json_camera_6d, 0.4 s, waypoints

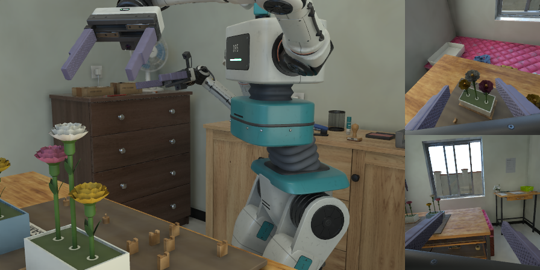R -187 -191 1505, -69 19 -70, -69 11 72, 128. L -167 -105 682, -18 71 -68, -97 -4 22, 100. Camera 1139, 0 -99 -17
{"right": {"position": [-0.187, -0.191, 1.505], "rotation": [-0.211, -0.976, -0.057, -0.689, 0.108, 0.716], "gripper": 0.128}, "left": {"position": [-0.167, -0.105, 0.682], "rotation": [-0.131, -0.704, -0.698, -0.974, -0.039, 0.222], "gripper": 0.100}}

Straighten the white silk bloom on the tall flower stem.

{"done": true}
